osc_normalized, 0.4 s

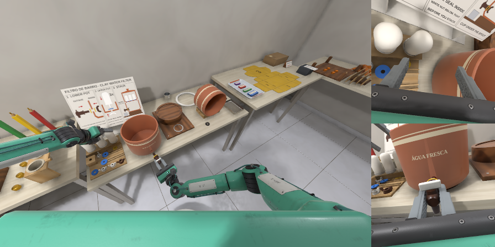R 464 167 66, 78 62 0, 62 -78 -3, 21. L 571 483 179, 63 -12 -77, 35 -84 42, 83. Base. Head 0 48. Camera 132 3 770, 67 0 -74, 0 -100 0

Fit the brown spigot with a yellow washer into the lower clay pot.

[0.002, -0.001, -0.001, 0.000, 0.000, 0.000, 1.00, 0.014, 0.070, -0.573, 0.442, 0.200, 0.152, -0.40, 0.000, 0.000, 0.000, 0.000, 0.000]
